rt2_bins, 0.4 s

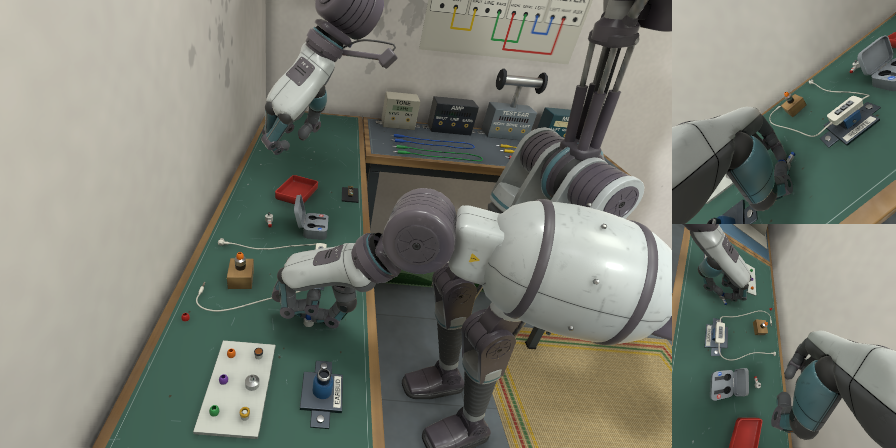R 549 -39 183, -1 -39 -92, 83 51 -23, 13, tips 24 35 133, 26 82 135, 8 55 93. L 563 241 10, 7 -3 -100, -92 39 -7, 0, tips 24 -46 132, 27 -69 135, 9 -55 79. Camera 668 675 489, -25 -80 -55, -97 24 9

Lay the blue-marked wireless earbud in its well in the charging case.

0 128 129 128 130 128 128 227 128 128 128 128 128 128 128 128 128 128 128 141 128 128 128 255 127 135 131 126 123 131 128 128 128
